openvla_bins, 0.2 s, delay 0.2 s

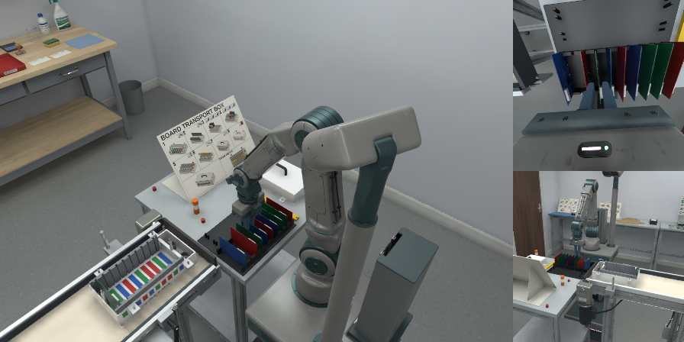R -26 179 1293, 0 76 65, 66 -49 57, 15. Base. Camera 1090, -1 -76 -65

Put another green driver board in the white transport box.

128 139 136 128 128 128 34 128 128 128
